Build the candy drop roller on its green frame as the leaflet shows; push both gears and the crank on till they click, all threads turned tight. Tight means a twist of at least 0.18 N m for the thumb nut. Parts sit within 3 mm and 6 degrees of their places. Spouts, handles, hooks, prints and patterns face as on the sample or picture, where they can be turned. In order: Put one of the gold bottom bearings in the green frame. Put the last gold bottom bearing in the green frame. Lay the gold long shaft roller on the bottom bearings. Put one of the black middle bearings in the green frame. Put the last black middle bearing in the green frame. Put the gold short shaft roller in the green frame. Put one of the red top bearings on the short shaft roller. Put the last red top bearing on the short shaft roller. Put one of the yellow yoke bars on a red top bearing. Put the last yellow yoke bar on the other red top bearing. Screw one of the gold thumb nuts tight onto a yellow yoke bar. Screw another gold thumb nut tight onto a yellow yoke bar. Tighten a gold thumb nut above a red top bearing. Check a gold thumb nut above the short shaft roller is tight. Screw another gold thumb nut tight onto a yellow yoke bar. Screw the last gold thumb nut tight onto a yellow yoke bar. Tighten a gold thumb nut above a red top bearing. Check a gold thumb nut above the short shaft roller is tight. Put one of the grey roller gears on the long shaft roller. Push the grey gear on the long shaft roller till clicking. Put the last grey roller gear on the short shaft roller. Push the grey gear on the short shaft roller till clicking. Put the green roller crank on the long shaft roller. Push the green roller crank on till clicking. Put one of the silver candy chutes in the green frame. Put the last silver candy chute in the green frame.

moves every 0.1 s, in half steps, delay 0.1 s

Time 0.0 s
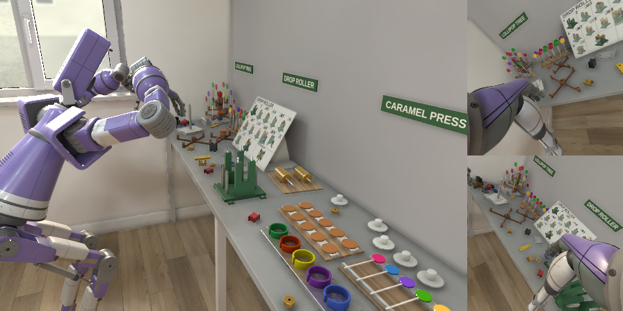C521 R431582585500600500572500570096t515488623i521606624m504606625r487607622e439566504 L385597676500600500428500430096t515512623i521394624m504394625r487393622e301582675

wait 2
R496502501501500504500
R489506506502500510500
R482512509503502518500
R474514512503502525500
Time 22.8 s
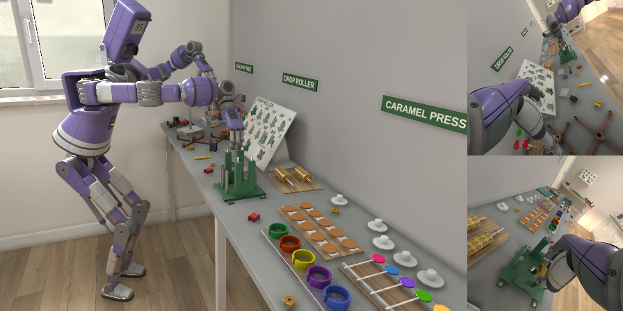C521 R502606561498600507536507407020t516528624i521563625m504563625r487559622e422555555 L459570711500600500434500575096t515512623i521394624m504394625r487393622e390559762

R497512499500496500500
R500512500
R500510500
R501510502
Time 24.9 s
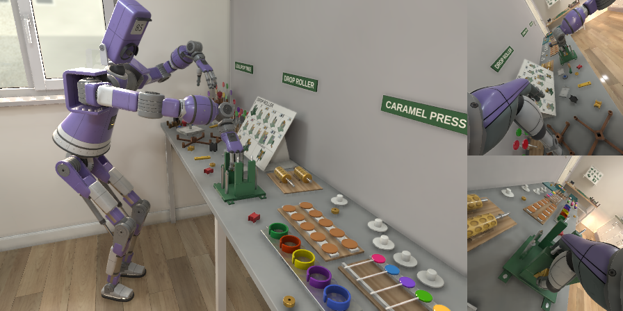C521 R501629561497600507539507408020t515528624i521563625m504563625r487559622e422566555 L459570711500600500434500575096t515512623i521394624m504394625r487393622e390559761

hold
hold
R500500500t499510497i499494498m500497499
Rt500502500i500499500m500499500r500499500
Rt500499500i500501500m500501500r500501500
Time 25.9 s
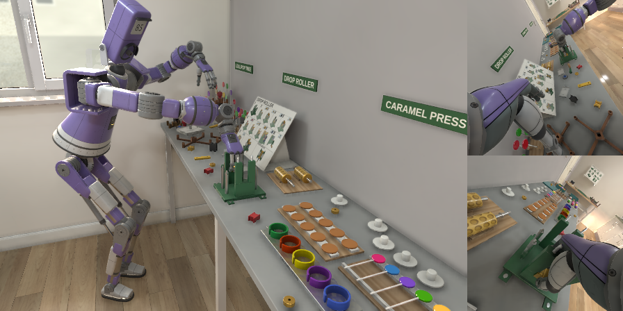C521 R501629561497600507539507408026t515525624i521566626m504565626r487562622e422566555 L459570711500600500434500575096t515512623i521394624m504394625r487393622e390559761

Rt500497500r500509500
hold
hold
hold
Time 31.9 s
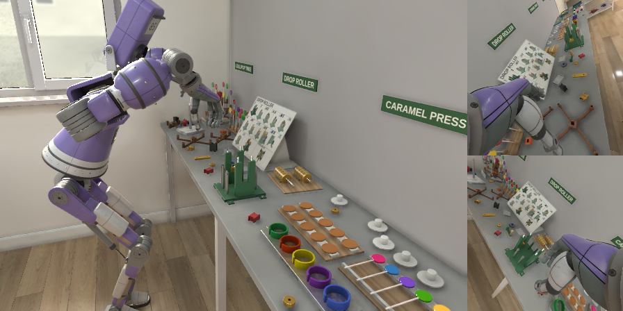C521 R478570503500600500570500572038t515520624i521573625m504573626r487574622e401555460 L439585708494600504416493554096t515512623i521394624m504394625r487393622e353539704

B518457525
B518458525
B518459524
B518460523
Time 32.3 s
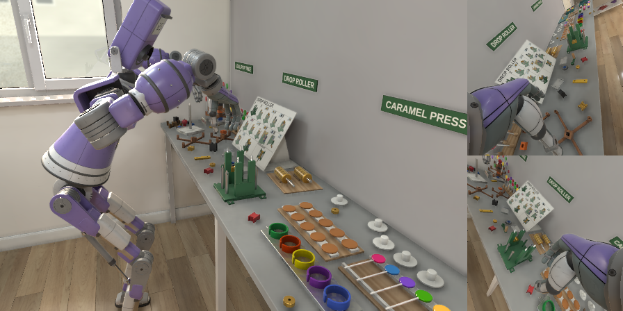C521 R492570495500600500565500576038t515520624i521573625m504573626r487574622e419555446 L439585696494600503412494548096t515512623i521394624m504394625r487393622e353539686

B518461523
B517462522
B516464521
B515465520
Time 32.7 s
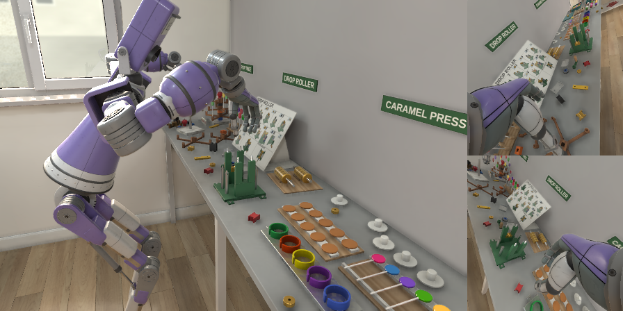C521 R507570488500600500560500580038t515520624i521573625m504573626r487574622e437555435 L440586686494600503410493542096t515512623i521394624m504394625r487393622e355539670

B514467520
B513469519
B512471517
B512473516
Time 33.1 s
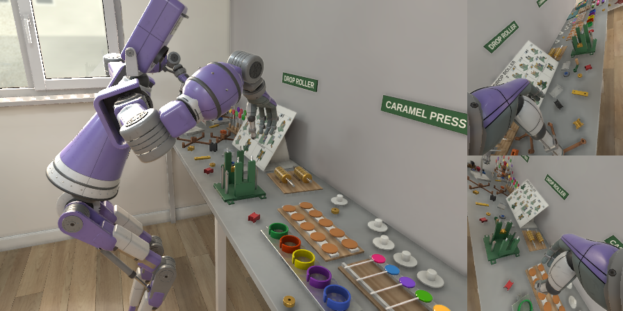C521 R519570483500600500555500583038t515520624i521573625m504573626r487574622e452555426 L441585677494600502407493537096t515512623i521394624m504394625r487393622e358539656

B511475514
B510478513
B508481511
B507483510
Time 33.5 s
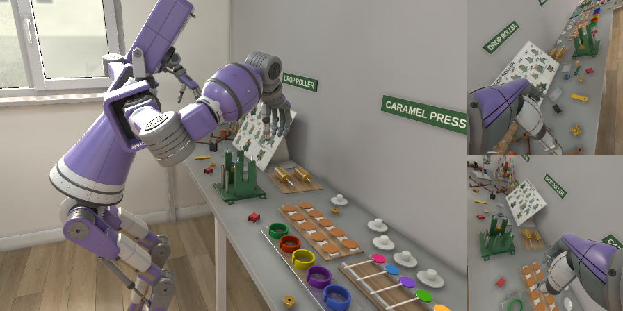C521 R528570480500600500552500586038t515520624i521573625m504573626r487574622e464555420 L443586670494600502406493533096t515512623i521394624m504394625r487393622e360539646

B506486508
B505488507
B503491505
B502495503
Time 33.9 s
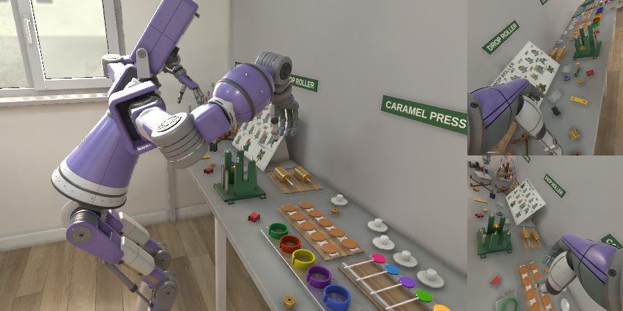C521 R533570479500600500550500587038t515520624i521573625m504573626r487574622e471555416 L444586667494600502405493531096t515512623i521394624m504394625r487393622e362539640

hold
hold
hold
hold
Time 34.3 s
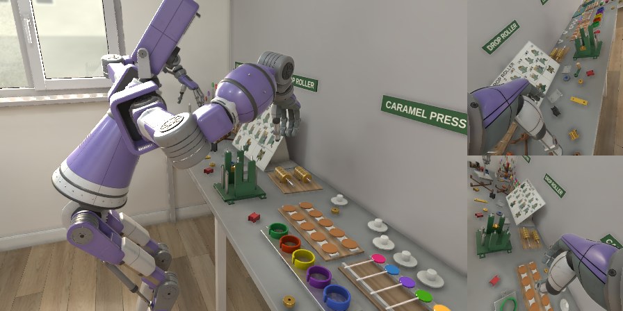C521 R533570479500600500550500587038t515520624i521573625m504573626r487574622e472555416 L444586667494600502405493531096t515512623i521394624m504394625r487393622e362539639

hold
L500518500t500495501i500505501m500505500r500505500
L498538501t500490501i500510501m500511500r500511500
L498564501t500489501i500512501m500512500r500512500
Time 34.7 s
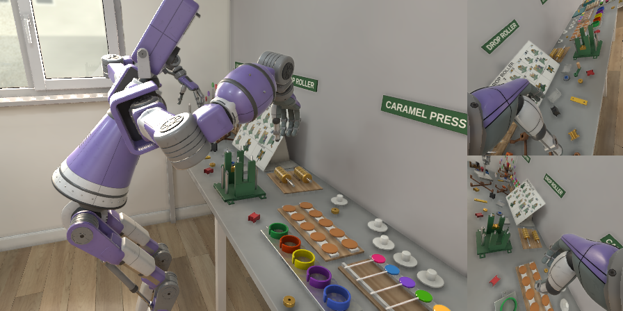C521 R533570479500600500550500587038t515520624i521573625m504573626r487574622e472555416 L444588667494600502405493531096t515509624i521398625m504397625r488397622e362539639

L499584503t500487500i500512500m500512500r500512500
L499602503500502500500t500488500i500511500m500512500r500512500
L499610503t500488500i500511500m500512500r500512500
L498614501t500487500i500511500m500512500r500512500
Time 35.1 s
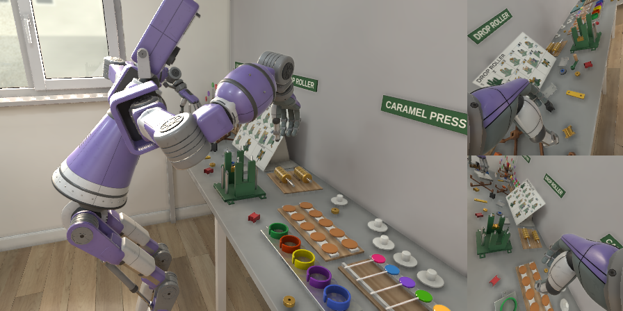C521 R533570479500600500550500587038t515520624i521573625m504573626r487574622e472555416 L443606667494600502405493532064t515493624i521414626m504413625r488413622e362541640

L496612501t500499500i500503500m500504500r500505500
L496602501t500488498i500506499m500503499r500505500
L499588503502502499500t499500500i500503500m500502500r500502500
L500566500t500497500i500505500m500505500r500504500
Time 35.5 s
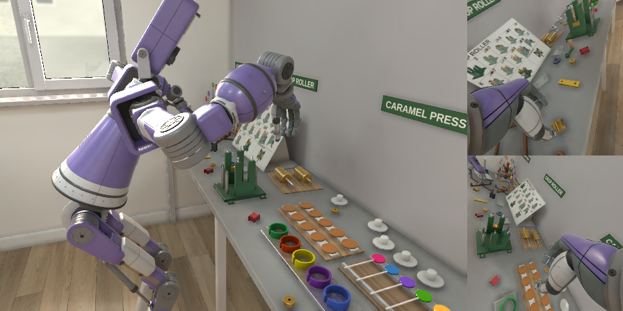C521 R533570479500600500550500587038t515520624i521573625m504573626r487574622e472555416 L443628667494600502405493532045t515482624i521423625m504421625r488422622e366546643

L500546500t500497500m500501500
L500520500t502476495i500512498m500506499
L500506500t500499500i500501500m500502500
Li500497500
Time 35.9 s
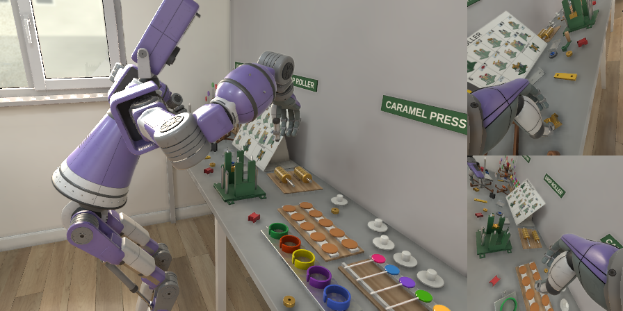C521 R533570479500600500550500587038t515520624i521573625m504573626r487574622e472555416 L443636667494600502406493533026t516470622i521431625m504426625r488425622e369550645

Li500494501
L500502500
L500512500500498500500
L501526502
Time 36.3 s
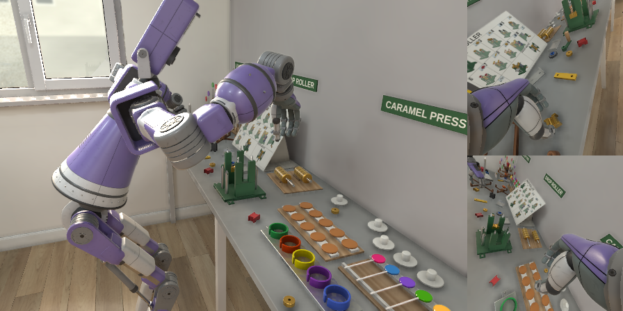C521 R533570479500600500550500587038t515520624i521573625m504573626r487574622e472555416 L443636667494600502406493533039t515480624i521425625m504426625r488425622e369550645

L501536502499496503500
L501538502
L501532502500498500500
L498524501
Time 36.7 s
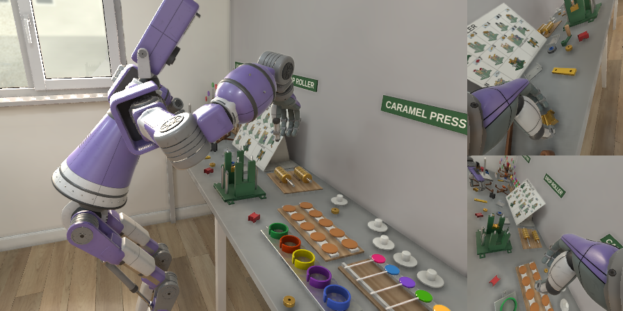C521 R533570479500600500550500587038t515520624i521573625m504573626r487574622e472555416 L443643668493600502405493531040t515481624i521425625m504426625r488425622e371552647

L500512500
hold
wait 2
Lt500495500i500505500m500504500r500505500
hold
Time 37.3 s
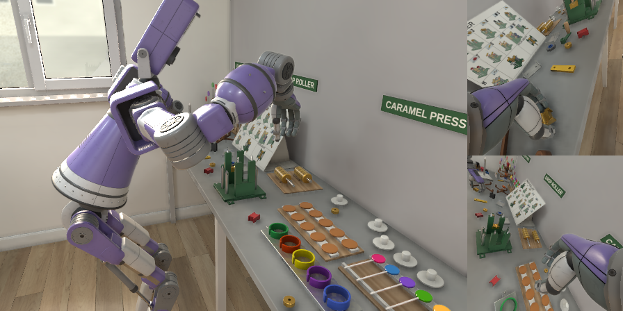C521 R533570479500600500550500587038t515520624i521573625m504573626r487574622e472555416 L443646668493600502405493530040t515481624i521425625m504426625r488425622e372553647

Li500505500m500505500r500505500
Lt500496500i500505500m500505500r500505500
Li500505500m500504500r500505500
Lt500497500i500506500m500505500r500505500
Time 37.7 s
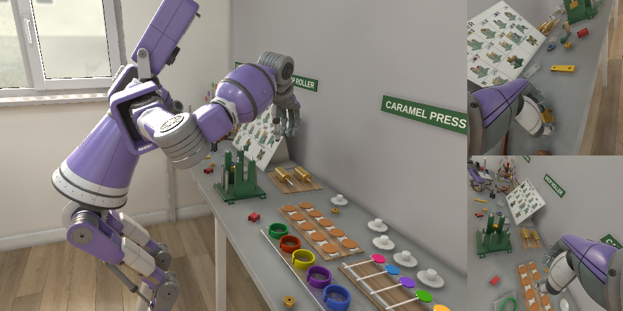C521 R533570479500600500550500587038t515520624i521573625m504573626r487574622e472555416 L443646668493600502405493530028t515475624i521432626m504432625r488431622e372553647

Lt500496500i500506500m500505500r500505500
Lt500499500i500501500m500505500r500505500
Lt500496499i500503499m500500499r500505500
Lt501489497i500506498m500501499
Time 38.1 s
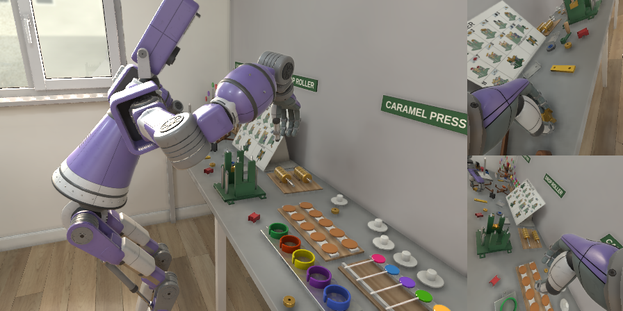C521 R533570479500600500550500587038t515520624i521573625m504573626r487574622e472555416 L443645668493600502405493530022t515474625i521437626m504437626r488438622e372553647

Lt501483495i500509497m500502498r500503499
Lt501483495i499509497m500504499r500503499
Lt501483496i499510497m500505499
Li499511497
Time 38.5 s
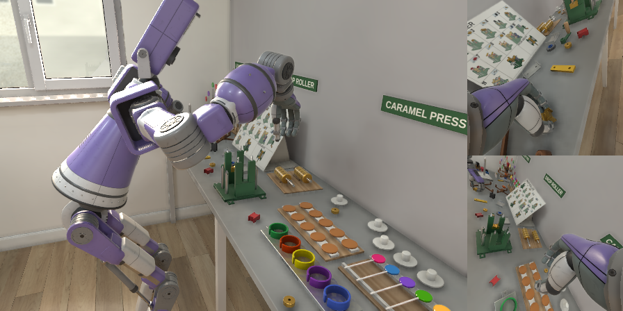C521 R533570479500600500550500587038t515520624i521573625m504573626r487574622e472555416 L443646668493600502405493530020t515472624i521437625m504436625r487440622e372553647

hold
hold
hold
L500480500
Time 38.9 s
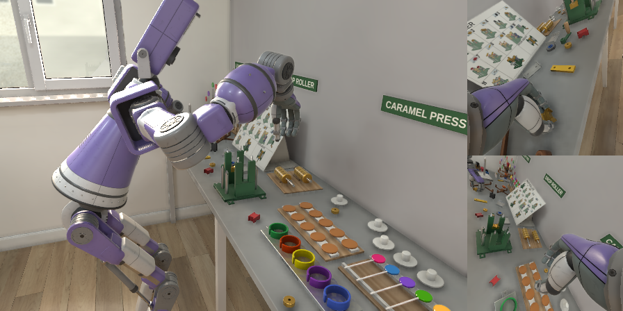C521 R533570479500600500550500587038t515520624i521573625m504573626r487574622e472555416 L443646668493600502405493530020t515472624i521437626m504437625r487440622e372553647

L499458498
L505436490500502500500
L512426476500504500500
L526428450500510500500
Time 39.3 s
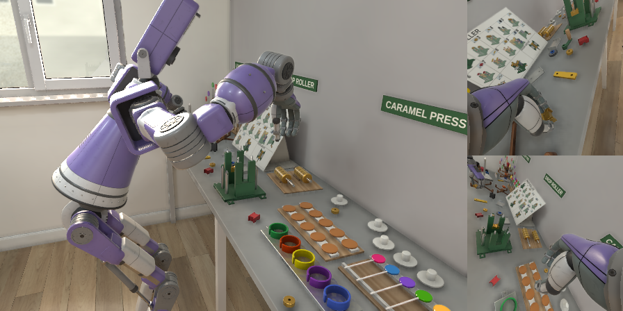C521 R533570479500600500550500587038t515520624i521573625m504573626r487574622e472555416 L443636666493600502405493531020t516472624i521437626m504437625r487440622e370550646

L540442423500516500500t500483495r501503499
L549456403500520500500
L554462392500520500500
L554466392498520501500
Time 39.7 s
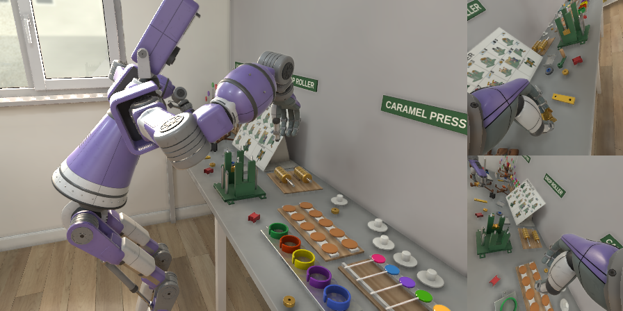C521 R533570479500600500550500587038t515520624i521573625m504573626r487574622e472555416 L451625650493600503409493542020t516472624i521437626m504437625r488440622e368546644

L557464391498522501500
L556464392497522499500
L555464390499520498500
L555464390500520500500
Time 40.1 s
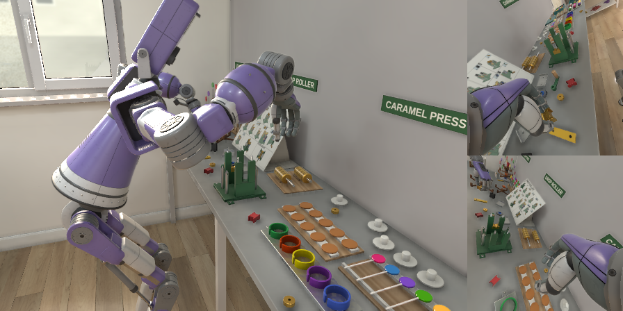C521 R533570479500600500550500587038t515520624i521573625m504573626r487574622e472555416 L463618628494600504417493555020t516472624i521437626m504437625r488440622e374550648

L554466394500520500500
L556466392497522499500
L557464389497522499500t499484495m500504498e621574516
L557464389497520499500e634560505
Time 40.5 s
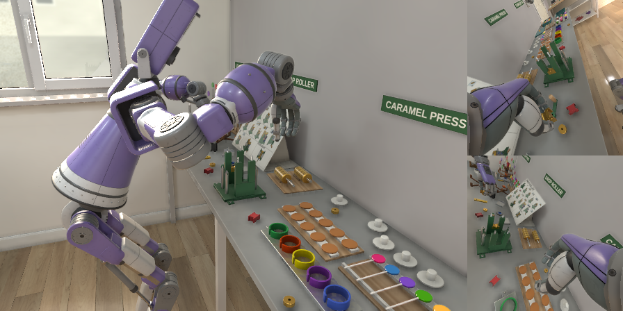C521 R533570479500600500550500587038t515520624i521573625m504573626r487574622e472555416 L474611606495600504426493567020t516472624i521437626m504437625r488440622e391564653

L555464390500520500500
L555464390500522500500
L555464390499522498500
L557464389499522498500
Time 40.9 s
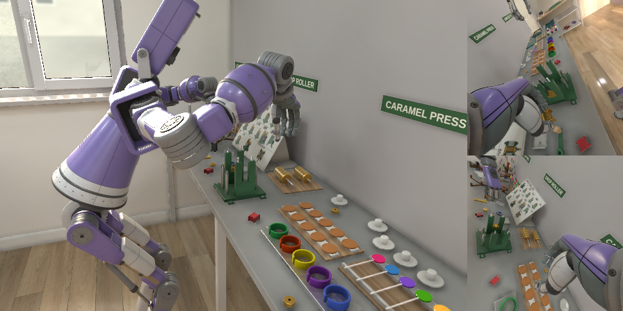C521 R533570479500600500550500587038t515520624i521573625m504573626r487574622e472555416 L485603583495600505436493577020t515472624i521437626m504437625r488440622e420575652

L554466392500520500500
L551470397500520500500
L548474401497520499500
L545478408497518499500e586484434
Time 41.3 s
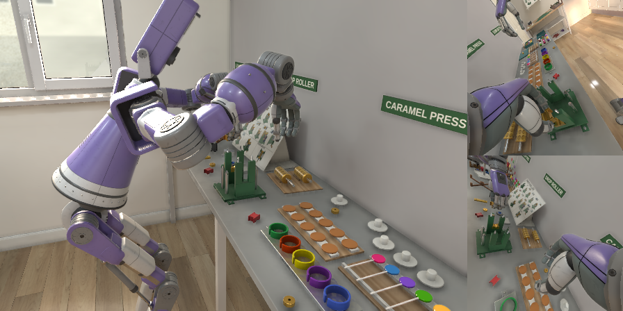C521 R533570479500600500550500587038t515520624i521573625m504573626r487574622e472555416 L495597562496600506448493585020t515472624i521437626m504437625r488440622e448576640

L542482414499516498500
L542494414499516498500
L544510413500518500500
L539528421499516498500
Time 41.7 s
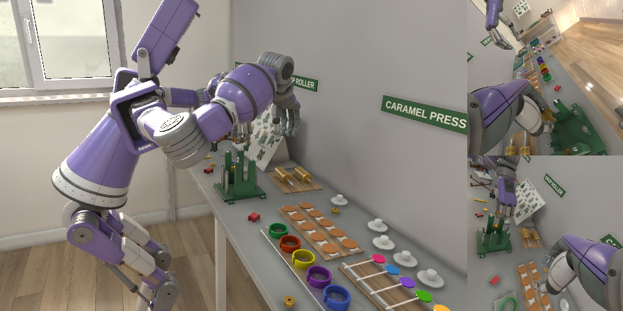C521 R533570479500600500550500587038t515520624i521573625m504573626r487574622e472555416 L504595544497600506459493591020t515472624i521437626m504437625r488440622e464574626

L531546439499512498500
L516550468
L506544487
L501524497
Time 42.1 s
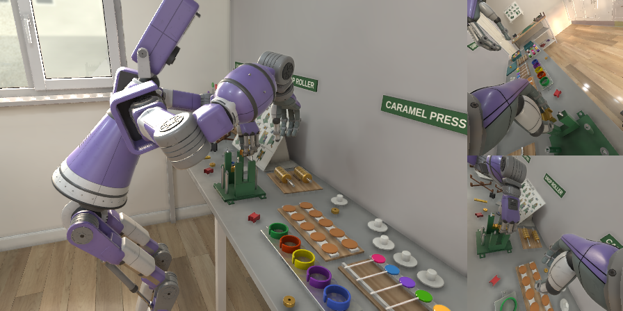C521 R533570479500600500550500587038t515520624i521573625m504573626r487574622e472555416 L509603533497600506465493593020t515472624i521437626m504437625r488440622e471577614

hold
hold
hold
L498502501500502500500
L497506499501506502500
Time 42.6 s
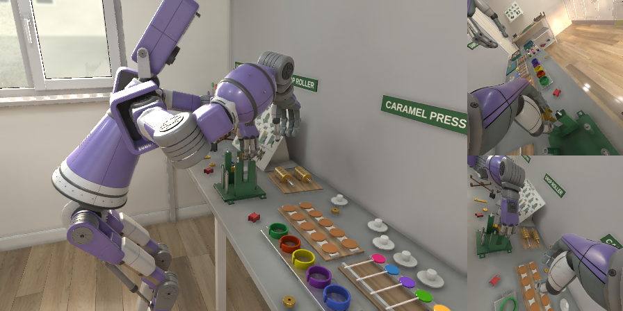C521 R533570479500600500550500587038t515520624i521573625m504573626r487574622e472555416 L510605533498600506465494593020t515472624i521437626m504437625r488440622e471579614

L496510500501506502500
L497510499501506502500
L497512499500504500500
L499512498
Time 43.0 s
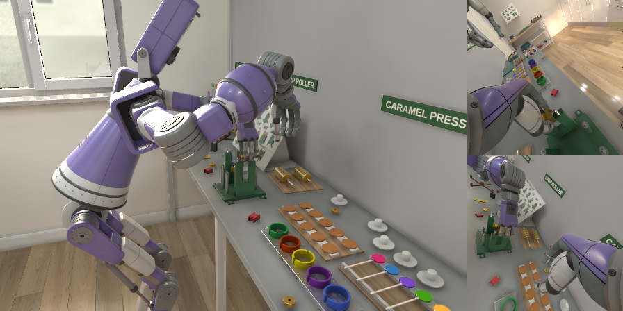C521 R533570479500600500550500587038t515520624i521573625m504573626r487574622e472555416 L509607533497600507469493595020t515472624i521437626m504437625r488440622e470580614

L500512500
L500510500
L500508500
hold
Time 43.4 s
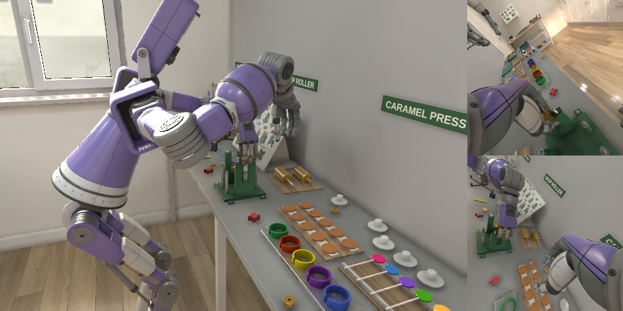C521 R533570479500600500550500587038t515520624i521573625m504573626r487574622e472555416 L509610533497600507469493595020t515472624i521437626m504437625r488440622e470582614

L498502501
L498500501
hold
L500506500
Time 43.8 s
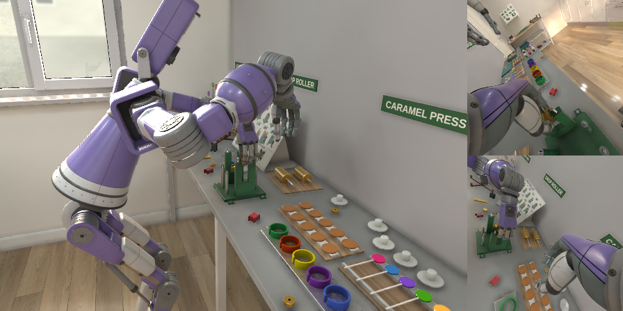C521 R533570479500600500550500587038t515520624i521573625m504573626r487574622e472555416 L509610533497600506469493595020t515472624i521437626m504437625r488440622e470582614

L500520500
L498534501
L498544501
L498548501
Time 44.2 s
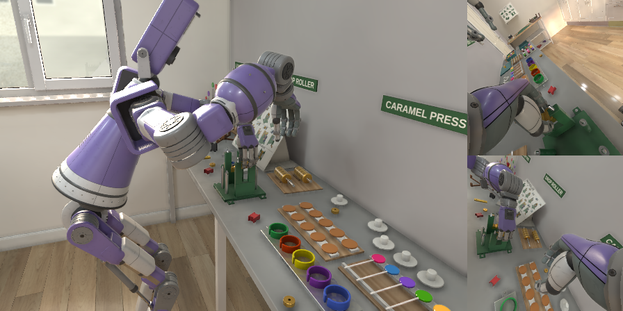C521 R533570479500600500550500587038t515520624i521573625m504573626r487574622e472555416 L509615533497600506469493595020t515472624i520437626m504437625r488440622e469584614

L498552501e492520501
L498546501
L498540501
L498532501
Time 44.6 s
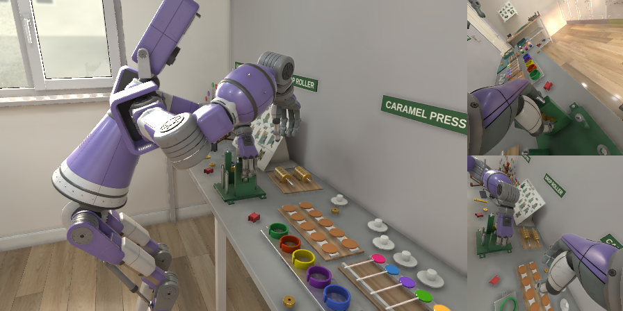C521 R533570479500600500550500587038t515520624i521573625m504573626r487574622e472555416 L509624533497600506469493595020t515472624i520437626m504437625r488440622e467588615

L498524501
L498516501
Lt498483495
hold
